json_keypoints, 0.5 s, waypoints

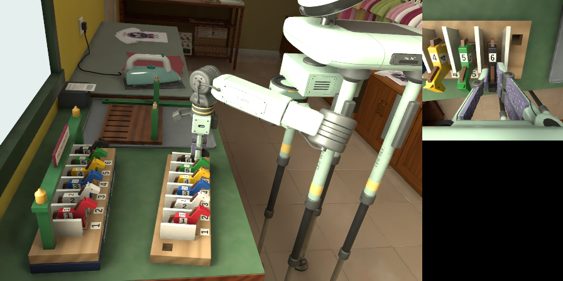R 550 131 934, 0 0 -100, -20 -98 0, 14. Base. Camera 756 1028 1524, -23 -83 -50, -97 20 10
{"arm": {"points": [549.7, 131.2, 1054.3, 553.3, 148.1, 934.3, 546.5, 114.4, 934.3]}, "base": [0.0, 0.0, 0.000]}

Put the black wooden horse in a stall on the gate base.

{"arm": {"points": [549.6, 131.4, 1053.6, 554.3, 154.2, 933.6, 545.1, 108.6, 933.6]}, "base": [0.5, 0.0, 0.000]}
